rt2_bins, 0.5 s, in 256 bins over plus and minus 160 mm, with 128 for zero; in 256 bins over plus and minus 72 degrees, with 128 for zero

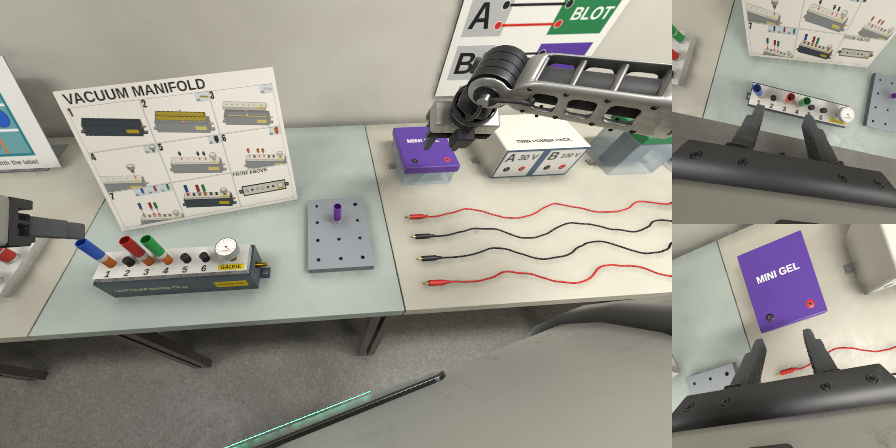R 498 -388 165, 43 -16 -89, -35 -94 0, 50. L 406 265 253, 49 -11 -87, -22 -98 0, 51. Base. Head -18 54. Camera 110 -23 538, 56 -18 -81, -31 -95 0

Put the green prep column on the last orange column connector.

1 128 128 128 128 128 128 140 128 128 128 128 128 128 138 128 128 128 128 128
